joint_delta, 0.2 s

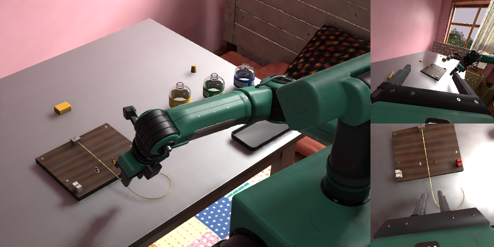R joints 79 4 -79 102 -125 101 83, 540 111 874, 43 4 -90, 12 -99 1, 29. L joints 9 50 37 105 -61 78 -41, 504 483 1060, 60 -79 -7, -80 -60 -1, 110. Torso joints 499. Camera -371 637 1834, 64 -47 -61, -58 -81 1

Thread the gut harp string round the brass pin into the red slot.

R485504488499486484502494
